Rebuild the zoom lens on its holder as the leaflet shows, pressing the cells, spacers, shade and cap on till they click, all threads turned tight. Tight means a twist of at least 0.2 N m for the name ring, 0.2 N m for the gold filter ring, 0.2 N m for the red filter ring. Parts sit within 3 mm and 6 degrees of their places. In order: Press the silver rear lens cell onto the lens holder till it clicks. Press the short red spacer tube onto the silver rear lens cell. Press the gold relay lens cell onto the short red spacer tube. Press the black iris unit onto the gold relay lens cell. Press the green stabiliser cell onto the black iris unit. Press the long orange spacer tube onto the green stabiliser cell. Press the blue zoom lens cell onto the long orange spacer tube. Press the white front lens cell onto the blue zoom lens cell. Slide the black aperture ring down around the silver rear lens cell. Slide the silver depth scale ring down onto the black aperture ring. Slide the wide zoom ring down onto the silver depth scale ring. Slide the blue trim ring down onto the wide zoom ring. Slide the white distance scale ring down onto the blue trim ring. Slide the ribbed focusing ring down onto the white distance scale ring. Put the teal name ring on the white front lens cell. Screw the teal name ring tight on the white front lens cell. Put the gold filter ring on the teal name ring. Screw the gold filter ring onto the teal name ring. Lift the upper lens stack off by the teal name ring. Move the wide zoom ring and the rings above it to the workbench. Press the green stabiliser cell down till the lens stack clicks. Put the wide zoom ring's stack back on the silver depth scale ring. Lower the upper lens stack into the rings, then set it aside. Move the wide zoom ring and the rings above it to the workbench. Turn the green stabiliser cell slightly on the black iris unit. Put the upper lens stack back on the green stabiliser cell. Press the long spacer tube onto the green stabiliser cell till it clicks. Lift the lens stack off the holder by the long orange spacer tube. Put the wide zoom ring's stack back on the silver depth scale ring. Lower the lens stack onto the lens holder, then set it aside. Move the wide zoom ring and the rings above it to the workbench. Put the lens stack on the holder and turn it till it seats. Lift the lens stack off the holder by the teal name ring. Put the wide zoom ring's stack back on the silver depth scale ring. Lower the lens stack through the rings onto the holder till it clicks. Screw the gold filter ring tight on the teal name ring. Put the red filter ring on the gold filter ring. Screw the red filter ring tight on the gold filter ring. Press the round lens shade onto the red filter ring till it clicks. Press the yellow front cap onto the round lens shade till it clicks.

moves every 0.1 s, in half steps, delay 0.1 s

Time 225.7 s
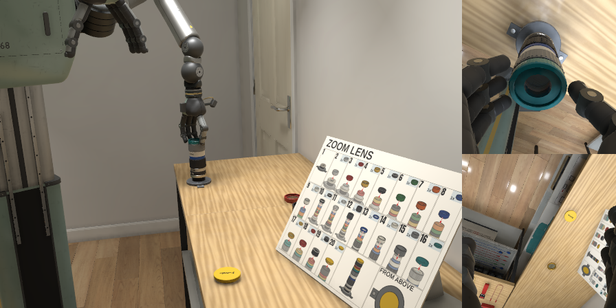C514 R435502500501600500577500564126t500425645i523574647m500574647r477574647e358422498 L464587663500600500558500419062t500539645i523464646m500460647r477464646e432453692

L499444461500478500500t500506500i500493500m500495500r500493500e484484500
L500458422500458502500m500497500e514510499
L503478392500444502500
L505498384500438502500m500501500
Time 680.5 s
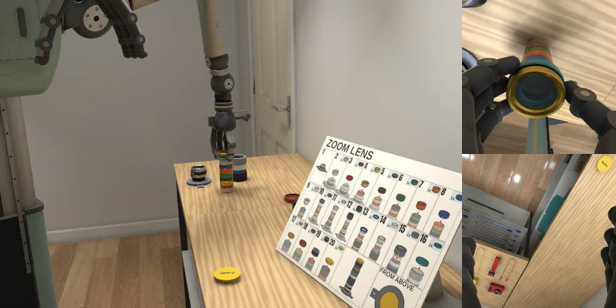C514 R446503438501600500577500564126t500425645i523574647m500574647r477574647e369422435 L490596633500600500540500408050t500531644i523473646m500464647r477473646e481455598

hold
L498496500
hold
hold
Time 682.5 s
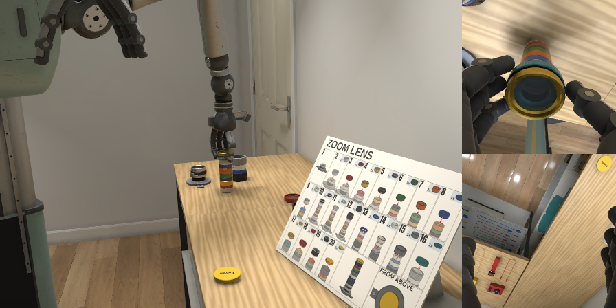C514 R446503438501600500577500564126t500425645i523574647m500574647r477574647e369423435 L490596633500600499540500409059t500536645i523468646m500459647r477468646e481456598

Lr500493501
Lt500504500m500499499
Li500498500m500501500
Lm500502500
Lt500502500i500498500m500501500r500498500
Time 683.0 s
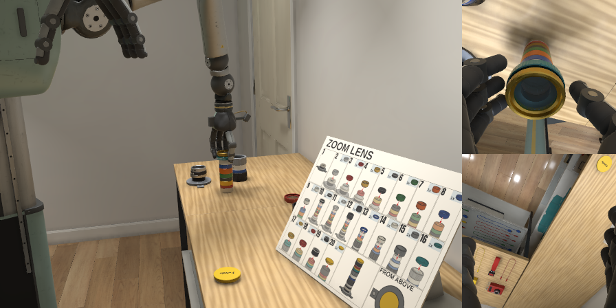C514 R446503438501600500577500564126t500425645i523574647m500574647r477574647e369422435 L490596633500600499540500409065t500541645i523460647m500459647r477461647e481456598

Lt500505500i500495500m500497500r500495500
Lt500506500i500495500m500496500r500495500
Lr500496500
hold
Lt500501500
L498496500t500502500i500498500m500499500r500498500
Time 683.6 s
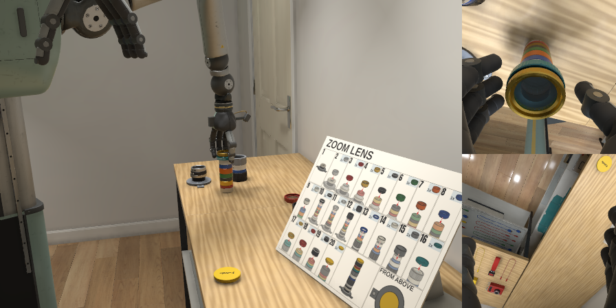C514 R446503438501600500577500564126t500425645i523574647m500574647r477574647e369422435 L490596633500600499540500409074t500546645i523456647m500455647r477456647e481456598

L498486499t500502500i500497500m500498500r500497500
L496474499
L496464501
L498462500
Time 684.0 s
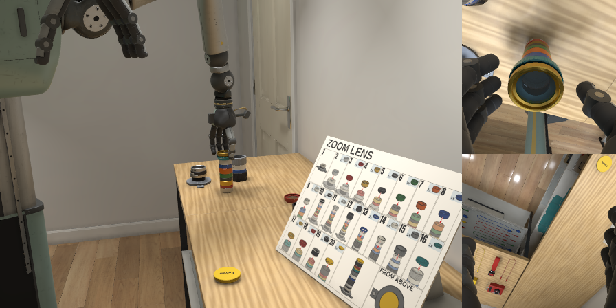C514 R446503438500600500577500564126t500425645i523574647m500574647r477574647e369422435 L490593633500600500540500409076t500548645i523453647m500454647r477453647e481454597

L498468500
L496480501
L498490499
L498496499
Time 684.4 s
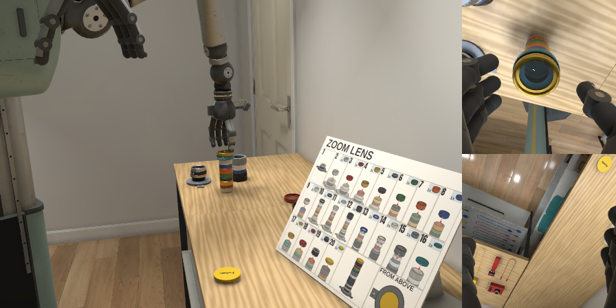C514 R446503438501600500577500564126t500425645i523574647m500574647r477574647e369422435 L490587633500600500540500409077t500548645i523453647m500454647r477453647e480449595

hold
L496498501
L497494503t500502500i500499500m500498500r500499500
L499480515t500503500i500498500r500498500
L505466532m500498500
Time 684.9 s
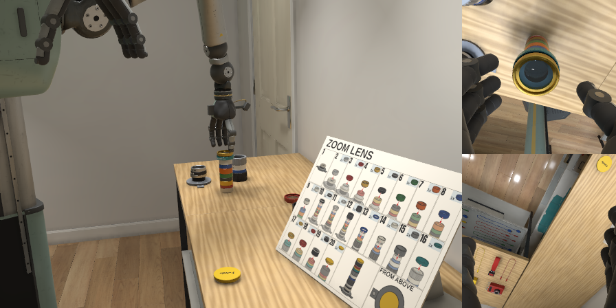C514 R446503438501600500577500564126t500425645i523574647m500574647r477574647e369422435 L490587633500600499540500409077t500548645i523453647m500453647r477453647e480448594

L511472557
L520488575
L523512587
L526530592
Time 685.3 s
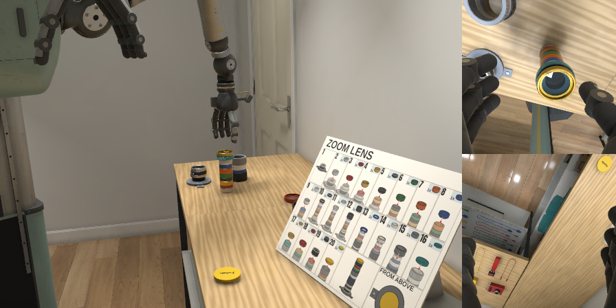C514 R446503438501600500577500564126t500425645i523574647m500574647r477574647e369422435 L493582644500600499540500409081t500551645i523451647m500452647r477451647e479450597

L524546585
L519556572
L509558547
L502554526
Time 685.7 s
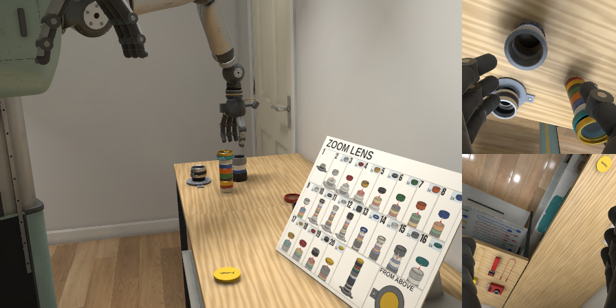C514 R446502438501600500577500564126t500425645i523574647m500574647r477574647e369423435 L499592663499600499541499409081t500551645i523451647m500452647r477451647e477468608

L501536512
L499522502
L496508501
L496502501
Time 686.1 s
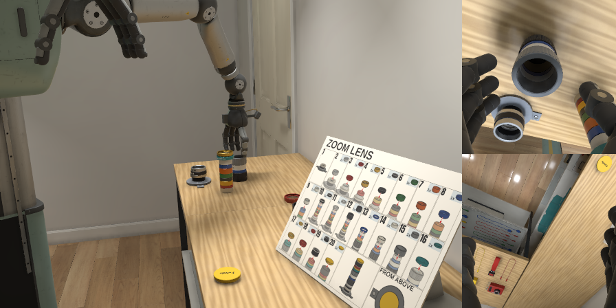C514 R446503438501600500577500564126t500425645i523574647m500574647r477574647e369423435 L500601666500600499541499409081t500551645i523451647m500452647r477451647e476479611

hold
hold
L498520499t500498500i500501500m500501500r500501500
L498544499t500496500
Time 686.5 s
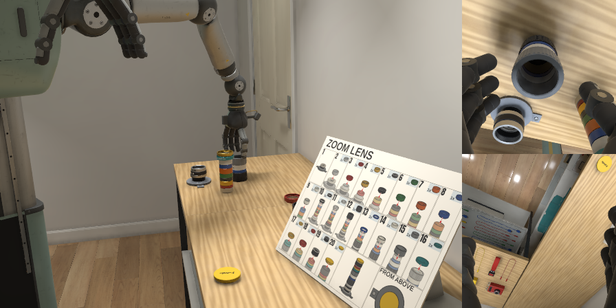C514 R446503438501600500577500564126t500425645i523574647m500574647r477574647e369423435 L500602666500600499541499409081t500551645i523451647m500452647r477451647e476479612

L498560499t500491500i500504500m500504500r500504500
L500562500502502500500t500497500i500502500m500503500r500502500
L498556499t500498500i500505500m500504500r500504500
L498542499i500501500m500502500r500501500
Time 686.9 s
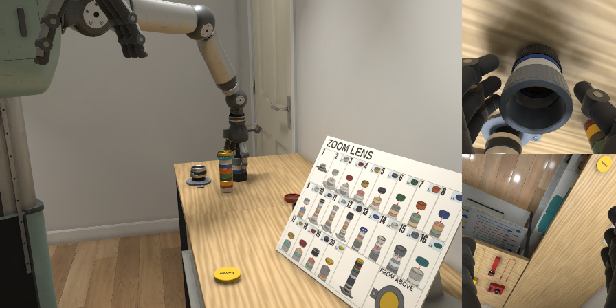C514 R446503438501600500577500564126t500425645i523574647m500574647r477574647e369423435 L500615666500600500540500408073t500545645i523454647m500454647r477454647e473490613

L496528501t500494500i500504500m500504500r500504500
L496516501t500501500i500502500m500503500r500502500
L496506499t500497500i500504500m500504500r500505500
Lt500495500r500503500
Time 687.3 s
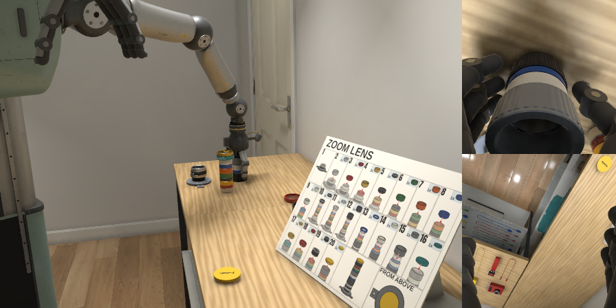C514 R446503438501600500577500564126t500425645i523574647m500574647r477574647e369423435 L500621666500600500540500408068t500543645i523457647m500458647r477456647e471497614

Lt500487499i500506500m500506500r500506500
L498498500t500498500i500502500m500502500r500502500
Lt500498500i500504500m500505500r500504500
Lt500498500i500506500m500507500r500506500
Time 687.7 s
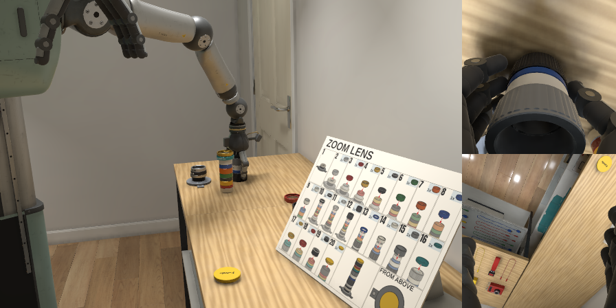C514 R446503438501600500577500564126t500425645i523574647m500574647r477574647e369423435 L500621666500600500540500408058t500537645i523461647m500462647r477461647e471498614

Lt500495500i500510500m500510500r500510500
Li500506500m500499500r500506500
Lt500501500i500505500r500505500
Lt500497499i500501499m500503499r500501499
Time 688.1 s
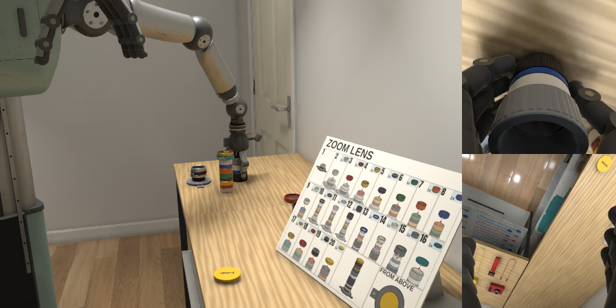C514 R446503438501600500577500564126t500425645i523574647m500574647r477574647e369423435 L500621666500600500540500408055t500536645i523469647m500464647r477469647e471498614

Lt500491498i500504499m500509499r500504499
Lt500483496i500507498m500511498r500507498
Lt500482496i500508498m500512498r500508498
Lt500482496i500508498m500513498
Lr500507499
Li500508499
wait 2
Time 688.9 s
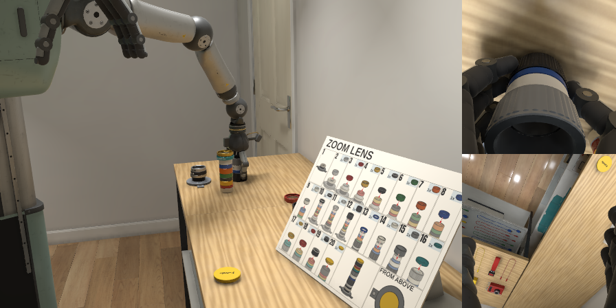C514 R446503438501600500577500564126t500425645i523574647m500574647r477574647e369423435 L500621666500600500540500408052t500534644i523471646m500464647r477473646e471498614

hold
L498490499
L498484499
L498470500
L494458499
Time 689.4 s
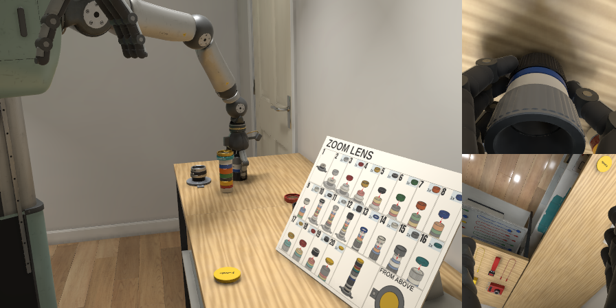C514 R446503438501600500577500564126t500425645i523574647m500574647r477574647e369423435 L500620666500600500540500408052t500534644i523472646m500464647r477473646e472496614

L489448498
L481444498
L467444498
L452450495
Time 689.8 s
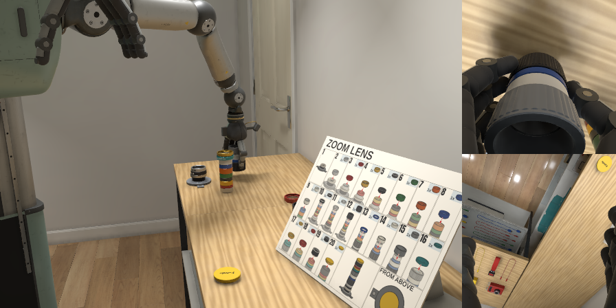C514 R446503438500600500577500564126t500425645i523574647m500574647r477574647e369423435 L498610666500600500540500408052t500534644i523472646m500464647r477473646e475485613

L439462494
L430472492
L426482493498498500500
L426490493
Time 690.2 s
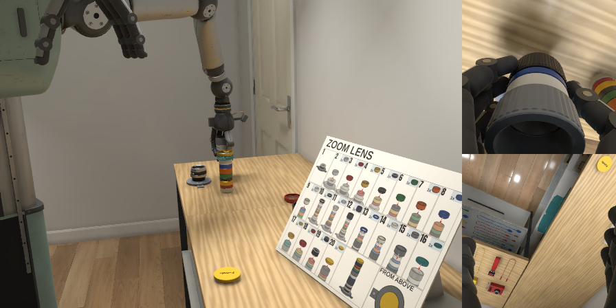C514 R446503438500600500577500564126t500425645i523574647m500574647r477574647e369423435 L486602665500600500540500408052t500534644i523472646m500464647r477473646e476475611

L429498494
L437504494
L445510495
L456512496
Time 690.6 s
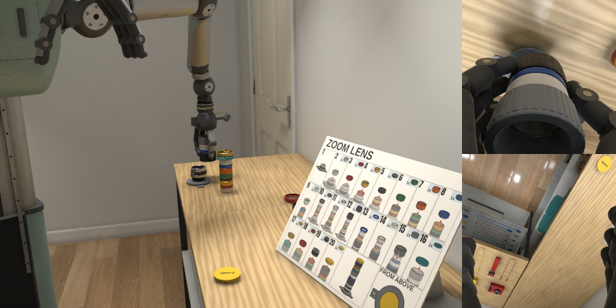C514 R446502438501600500577500564126t500425645i523574647m500574647r477574647e369423435 L471601663500600500541500409052t500534644i523472646m500464647r477473646e476475611

L467514500
L480516501
L489510498
L496502499
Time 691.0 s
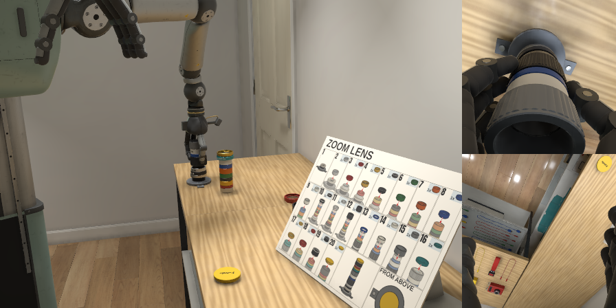C514 R446503438501600500577500564126t500425645i523574647m500574647r477574647e369423435 L464605663500600499541500409052t500534644i523472646m500464647r477473646e475478612

hold
hold
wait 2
L498500500
L498502500
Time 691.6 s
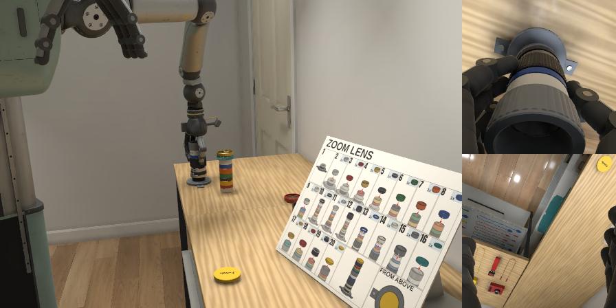C514 R446503438501600500577500564126t500425645i523574647m500574647r477574647e369423435 L464605663500600500541500409052t500534644i523472646m500464647r477473646e475479612

hold
L496500501
L496502501
hold
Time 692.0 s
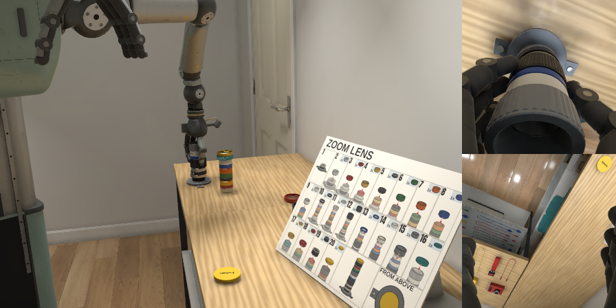C514 R446503438501600500577500564126t500425645i523574647m500574647r477574647e369423435 L464606663500600499541500409052t500534644i523472646m500464647r477473646e475479612

L498500500
L498498500
hold
hold
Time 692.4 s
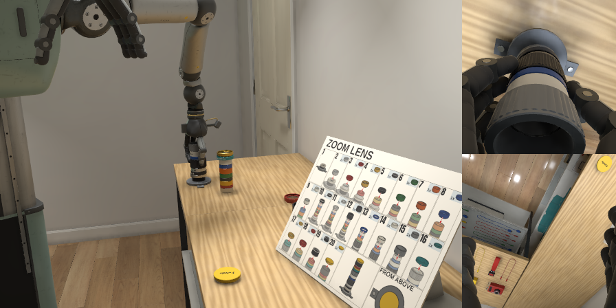C514 R446503438501600500577500564126t500425645i523574647m500574647r477574647e369423435 L464606663500600500541500409052t500534644i523472646m500464647r477473646e475480612

hold
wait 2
L498500499500502500500t500492499i500504499m500507499r500503499
L498500499501502498500t500501500i500501500m500501500r500501500
Li500499500m500499500r500499500
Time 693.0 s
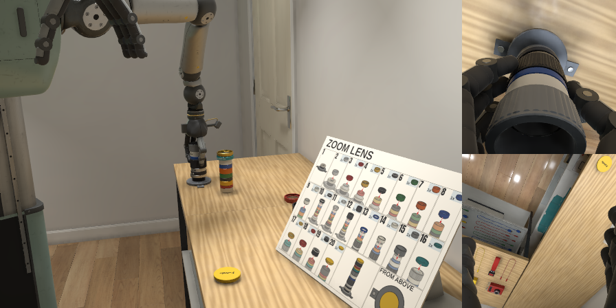C514 R446503438501600500577500564126t500425645i523574647m500574647r477574647e369423435 L464606663500600500540500408053t500534645i523471646m500464647r477473646e475480612

L498500500500500500500r500499500
Lt500500499i500498500m500499500r500498500
Lm500498500r500498500
Lt500504500i500495500m500494500r500494500
Lt500509500i500490500m500492500r500489500
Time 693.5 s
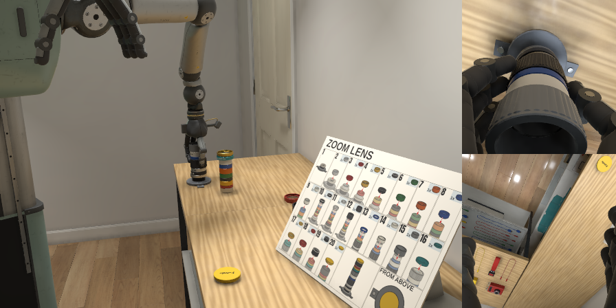C514 R446503438501600500577500564126t500425645i523574647m500574647r477574647e369423435 L464607663500600500540500408056t500536644i523470646m500462647r477471646e475480612

Lt500508501i500490500m500495500
Lt500504500m500498500r500493500
Lt500501500m500501500
Lt500501500i500497500m500501500r500497500
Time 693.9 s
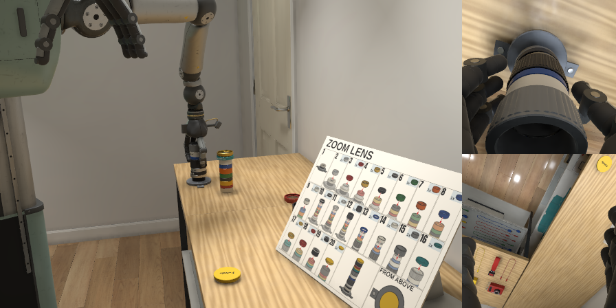C514 R446503438501600500577500564126t500425645i523574647m500574647r477574647e369423435 L464607663500600500540500408069t500543645i523460646m500456647r477461646e475480612

Lt500505500i500494500m500497500r500494500
Li500495500m500497500
Lm500498500
hold
hold
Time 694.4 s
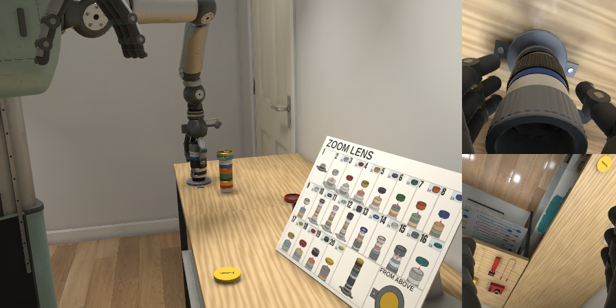C514 R446503438501600500577500564126t500425645i523574647m500574647r477574647e369423435 L464607663500600500540500408076t500547645i523454646m500454647r477455646e475480612

L496496499i500499500m500499500r500499500
L496484499t500502500i500498500m500498500r500497500
L498468500
L498448500i500498500
L498436499
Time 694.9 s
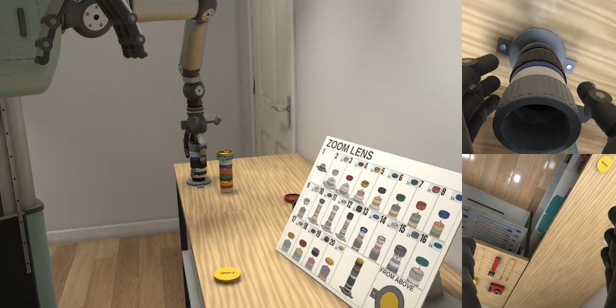C514 R446503438501600500577500564126t500425645i523574647m500574647r477574647e369423435 L464603663500600500540500408078t500548645i523453646m500453647r477453646e476477611

L496434499
L496438501
L498452500
L498472500
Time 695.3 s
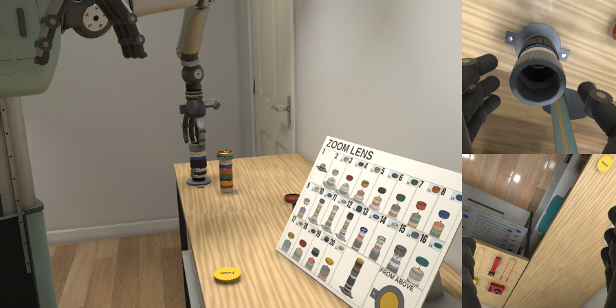C514 R446503438501600500577500564126t500425645i523574647m500574647r477574647e369423435 L464590663500600501540501408079t500549645i523452646m500453647r477452646e477468608

L496488501
L496496501
hold
hold
L502486491t500498500i500502500m500501500r500502500
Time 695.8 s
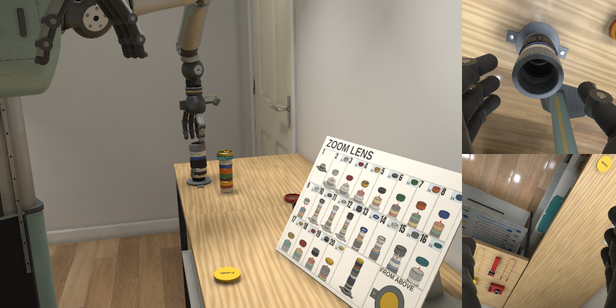C514 R446503438500600500577500564126t500425645i523574647m500574647r477574647e369423435 L464586663500600500540500408079t500549645i523452646m500453647r477452646e478465607

L509474479t500497500i500501500
L528472461t500492500i500504500m500503500r500504500
L544480442t500499500i500502500m500502500r500502500
L558488431t500496500i500503500m500502500r500503500
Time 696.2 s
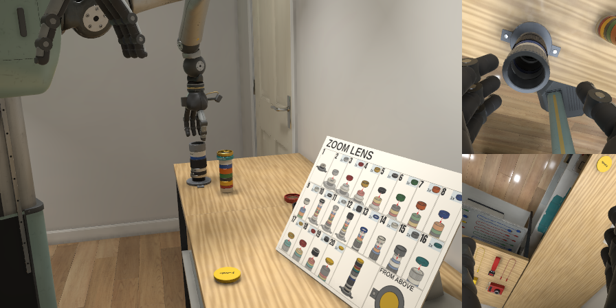C514 R446502438501600500577500564126t500425645i523574647m500574647r477574647e369423435 L467582658500600500540500408075t500546645i523454646m500453647r477454646e479459603

L564496423t500502500i500501500r500500501
L564506423i500500501
L558514431i500499500
L546520444
